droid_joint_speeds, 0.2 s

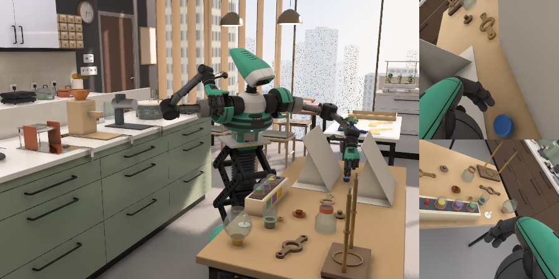R joints 135 96 -81 123 -85 98 -152, 364 -377 1177, -1 0 -100, 100 -1 -1, 64, tips 15 7 124, 24 86 126, 7 86 125, -10 41 66, -22 39 59. L joints 74 65 -80 88 97 -44 -29, 562 300 830, 1 1 -100, -74 67 0, 50, tips 15 -14 124, 24 -79 125, 7 -79 125, -10 -40 66, -22 -39 59. Torso joints 234. Base. Camera 2150 -1235 1470, -89 41 -21, 42 91 0

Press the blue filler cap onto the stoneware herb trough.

[0.00, 0.00, 0.00, 0.00, 0.00, 0.00, 0.00, 0.34, 0.000, 0.000, 0.000, 0.000, 0.000, 0.000, 0.000, 0.000, 0.000, 0.000, 0.000, 0.000, 0.000, 0.000, 0.000, -0.03, -0.01, -0.01, -0.01, -0.01, 0.04, -0.01, 0.48, 0.000, 0.000, 0.000, 0.000, 0.000, 0.000, 0.000, 0.000, 0.000, 0.000, 0.000, 0.000, 0.000, 0.000, 0.000, 0.000, 0.000, 0.000, 0.00]
